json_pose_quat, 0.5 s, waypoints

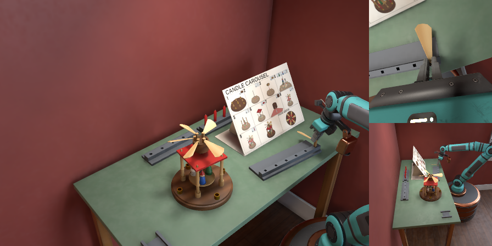R 334 -159 71, 31 -6 -95, -21 -98 0, 8. Camera -178 1022 961, 63 -55 -56, -68 -74 -4
{"arm": {"position": [0.334, -0.159, 0.071], "rotation": [0.016, 0.982, -0.102, 0.158], "gripper": 0.008}}

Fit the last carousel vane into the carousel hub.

{"arm": {"position": [0.347, -0.115, 0.154], "rotation": [0.048, 0.988, 0.064, 0.132], "gripper": 0.000}}
